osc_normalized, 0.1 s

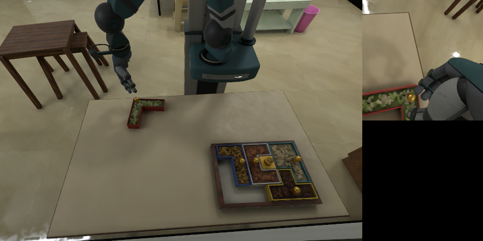R 288 -332 879, 47 38 -80, -62 -50 -60, 24, tips 15 27 124, 24 66 125, 6 67 125. Base. Camera 744 -146 1346, -56 -1 -83, 0 100 -1

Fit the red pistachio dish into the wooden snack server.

[-0.001, 0.000, -0.025, 0.000, 0.000, 0.000, 0.50, 0.000, 0.000, 0.000, 0.000, 0.000, 0.000, 0.000, 0.000, 0.000, 0.000, 0.000, 0.000]
